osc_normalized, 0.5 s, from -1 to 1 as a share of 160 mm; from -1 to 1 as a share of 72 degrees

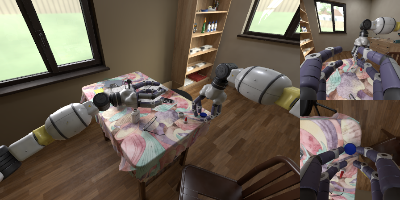R 915 -234 40, 2 18 -98, -67 -73 -14, 40, tips 30 -32 234, 29 34 234, -29 24 232, -29 -23 231. L 871 67 227, 47 -88 0, -88 -47 0, 56, tips 29 41 235, 29 -41 235, -29 -41 235, -29 41 235. Camera 159 13 661, 81 12 -57, 15 -99 0

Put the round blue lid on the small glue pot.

[0.059, 0.058, 0.012, 0.000, 0.000, 0.000, 0.75, 0.000, 0.000, 0.000, 0.000, 0.000, 0.000, 0.000, 0.000, 0.000, 0.000, 0.000, 0.000, 0.000, -0.001, 0.000, 0.000, 0.000, 0.000, 0.45, 0.000, 0.000, 0.000, 0.000, 0.000, 0.000, 0.000, 0.000, 0.000, 0.000, 0.000, 0.000]
